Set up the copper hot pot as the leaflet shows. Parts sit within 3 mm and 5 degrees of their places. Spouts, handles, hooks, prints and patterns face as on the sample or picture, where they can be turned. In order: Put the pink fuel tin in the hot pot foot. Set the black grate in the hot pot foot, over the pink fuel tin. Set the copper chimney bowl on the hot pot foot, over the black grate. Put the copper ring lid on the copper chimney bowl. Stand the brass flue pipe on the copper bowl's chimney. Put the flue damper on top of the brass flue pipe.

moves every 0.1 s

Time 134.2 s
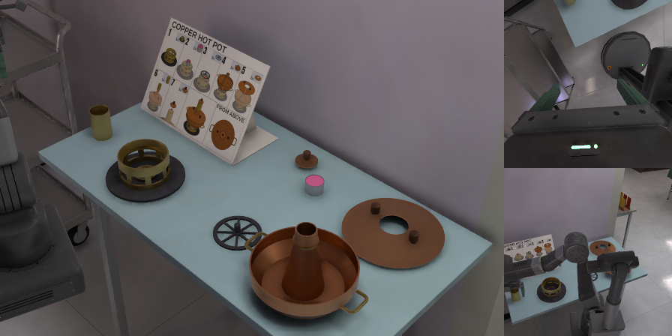C538 R338738656500600500544500410110e356643573

R501499499
B504497500
B514489500
B526479500
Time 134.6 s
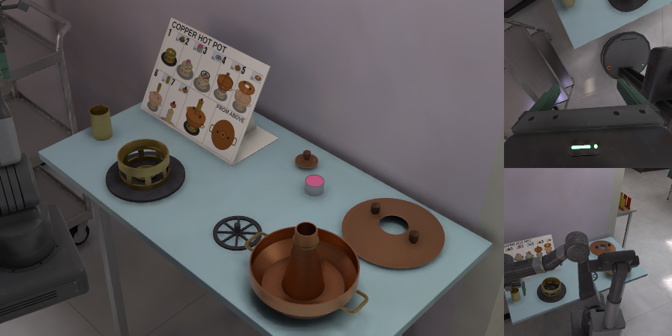C538 R342738655500600500544500410110e359643572

B536471500
B541467500
B540468500
B534473500
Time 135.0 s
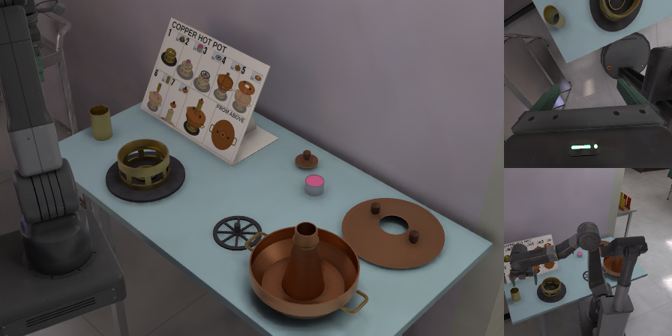C538 R365738650500600500544500410110e380643568

B523482500
B510492500
R497500500
hold
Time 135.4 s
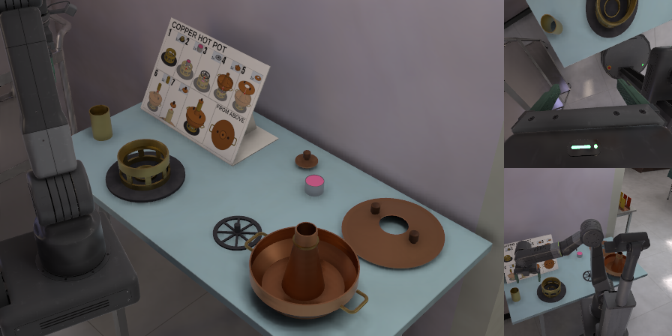C538 R369738649500600500544500410110e388643566

hold
hold
hold
hold
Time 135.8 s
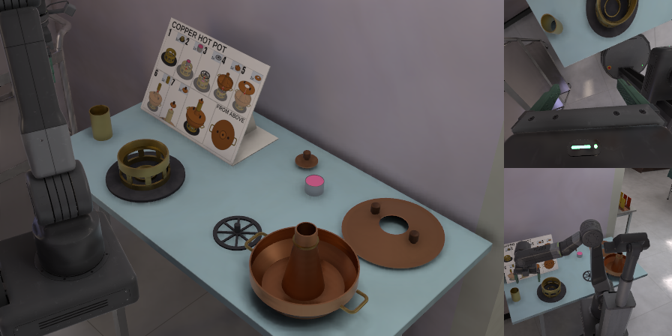C538 R369738650500600500544500410110e388643566

hold
R508499499500500500462
R517499498
R531505496
R542512494
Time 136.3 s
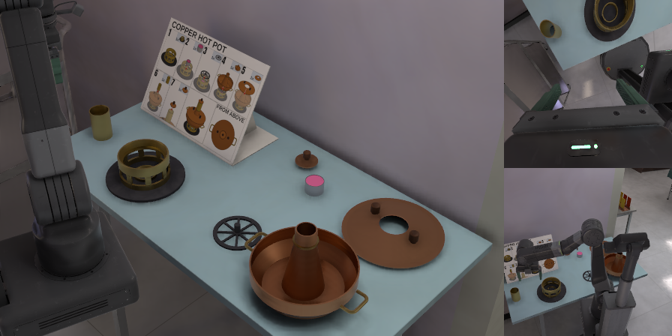C538 R376739649500600500544500410096e390643565

R550516494
R552517494
R552519494
R552520494
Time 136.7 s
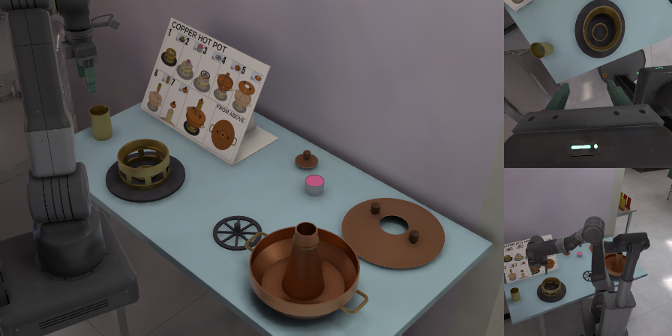C538 R398747646499600500544500410072e395642566

R552520494
R552520494
R552521494
R551521494
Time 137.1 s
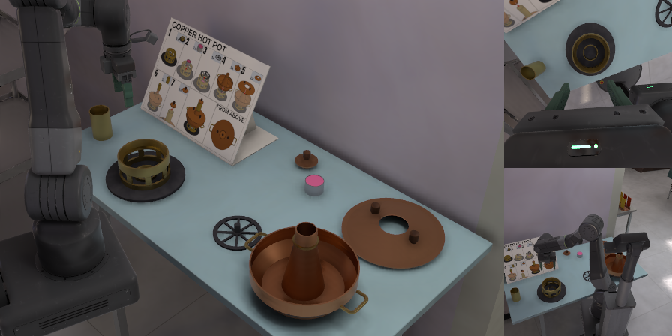C538 R420756644499600500544500410072e400644571

R551521494
R552521494
R552521494
R551521494
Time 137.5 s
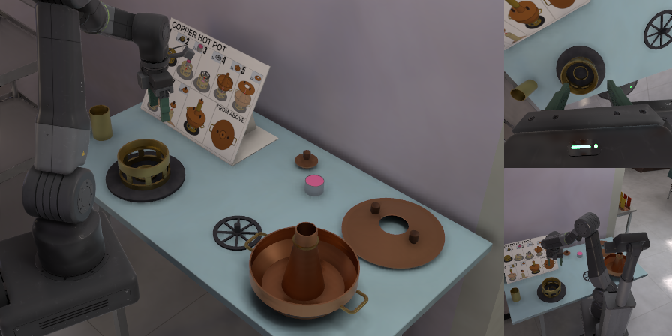C538 R443765641499600500544500410072e409647579

R551521494
R551521494
R551521494
R551521495
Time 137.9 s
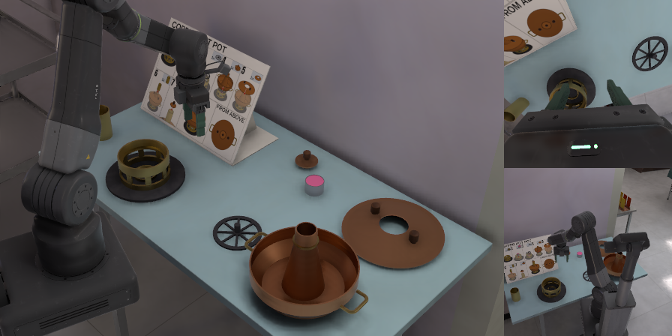C538 R465775638499600500544500410072e422653587

R550521494
R550521494
R551521494
R551521494
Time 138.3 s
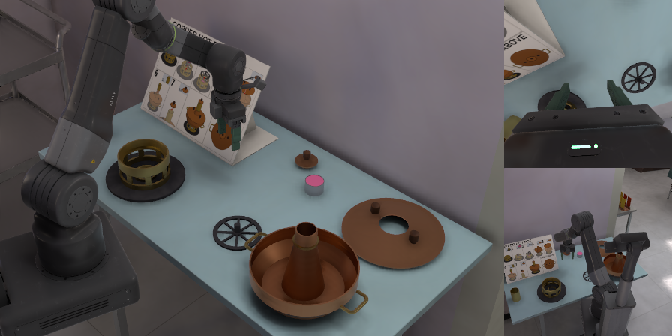C538 R487785636499600500544500410072e437661593

R550520494
R550520494
R550520494
R550520494
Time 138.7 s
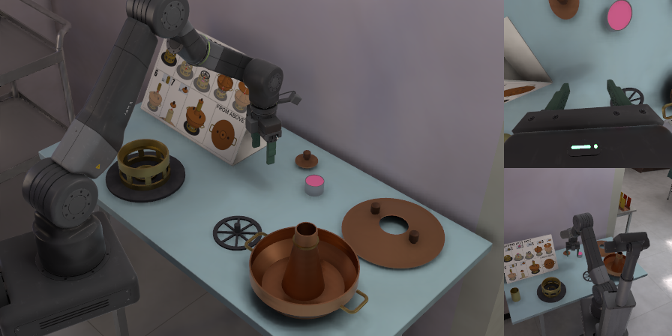C538 R510794633499600500544500410072e452672597

R550520494
R550520493
R549518494
R545516495
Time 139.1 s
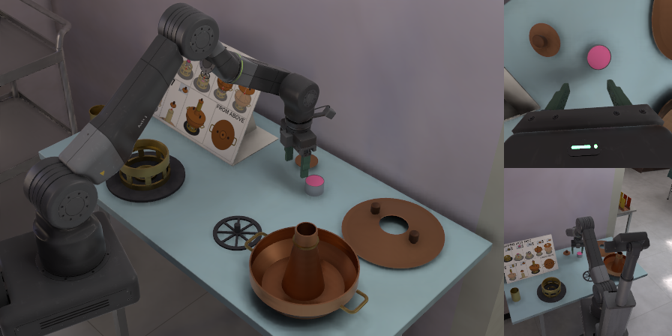C538 R532803631499600500544500410072e467686598

R533511496
R520507497
R509502498
hold
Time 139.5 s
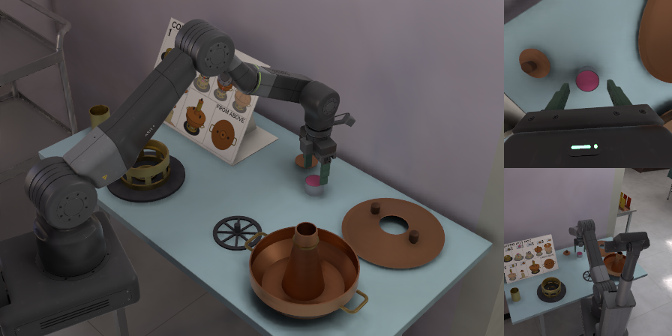C538 R542807629500600500544500410072e473694598

hold
hold
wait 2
R498498499
hold
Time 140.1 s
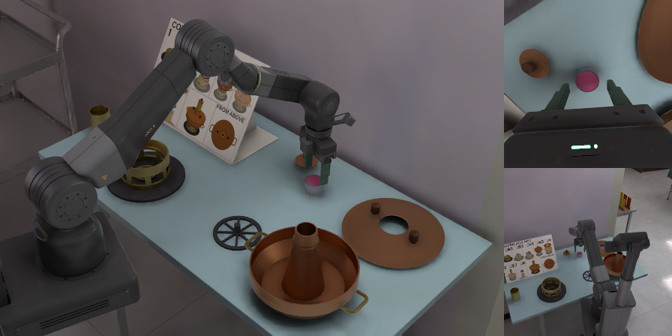C538 R542806629500600500544500410072e473694598

hold
hold
R499504500500499500500
R499510500
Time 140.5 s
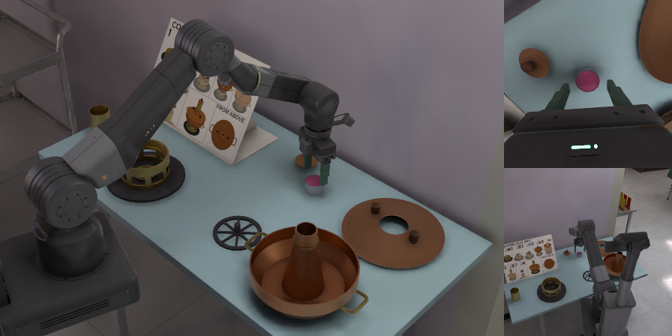C538 R542808629500600500545500411072e473694598

R499517500
R499520500
R499517500
R500511499
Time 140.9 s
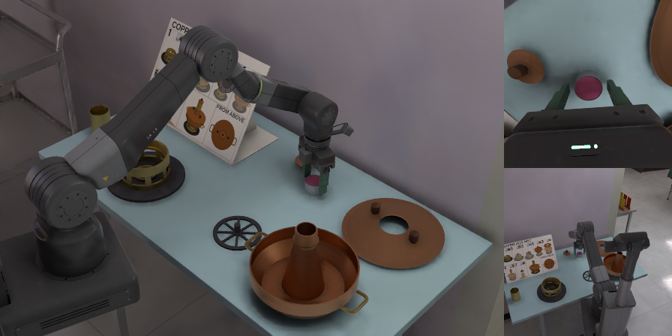C538 R542815630500600500545500411072e475698600

R499505499
hold
hold
R500499499500500500474
R500499499
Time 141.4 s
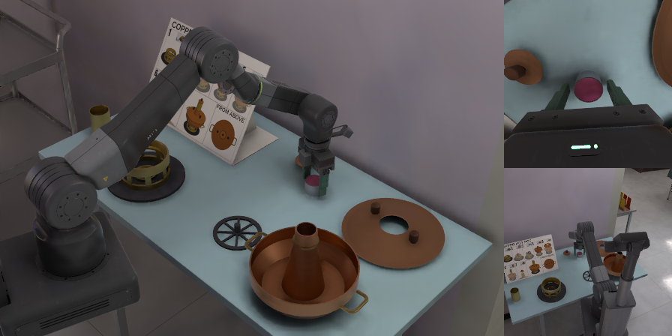C538 R542816630500600500545500411072e476699600

hold
hold
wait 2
R499498500500500500494
R499492500
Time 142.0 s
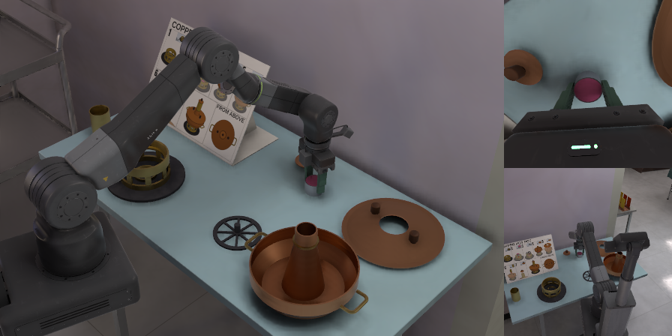C538 R542816630500600500545500411051e476699600

R496484500
R481478501
R465476503
R454476504
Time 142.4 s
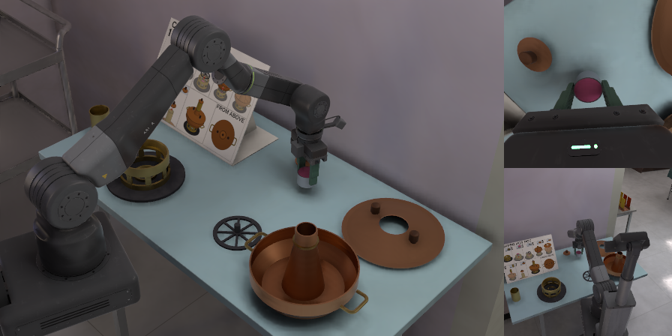C538 R534808631500600500545500411051e470690599

R449479504
R448482505
R448483505
R447484505
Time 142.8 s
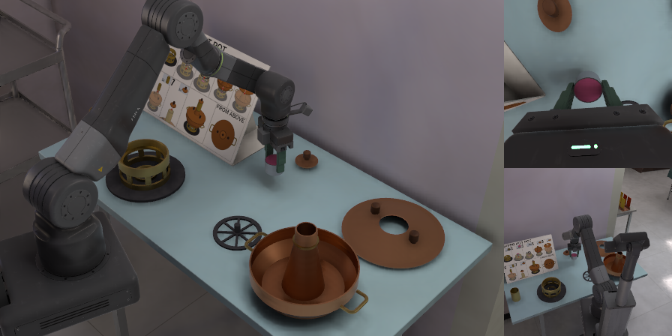C538 R512800633500600500545500411051e455676599

R447484505
R447485505
R447487504
R447488505
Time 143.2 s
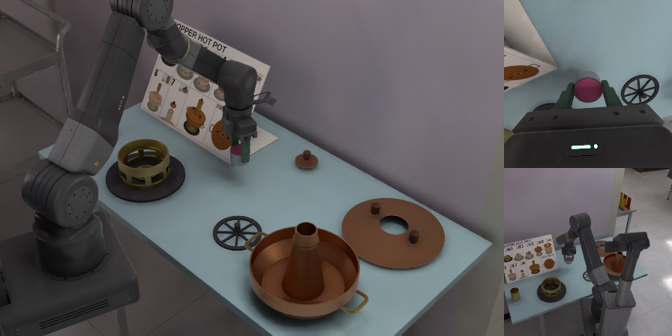C538 R489794636500600500545500411051e440666598

R446488505
R446489505
R446491504
R446492505
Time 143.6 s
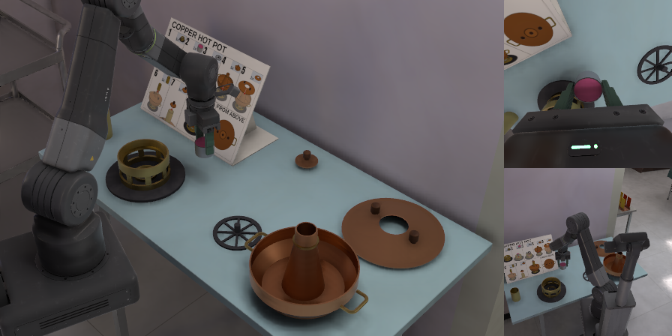C538 R465790639500600500545499411051e426659597

R446493505
R446495505
R446498505
R448502504
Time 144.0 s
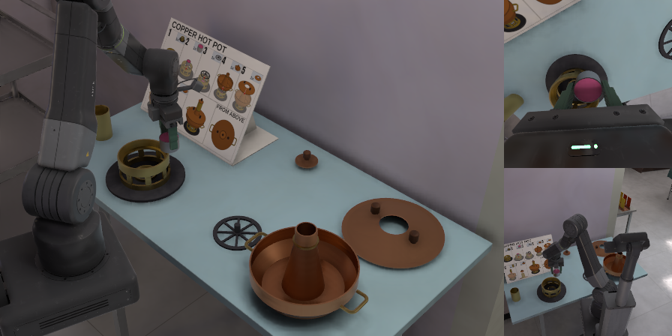C538 R442789642500600499545499411051e413655595

R453504504
R466505503
R480505501
R491502500
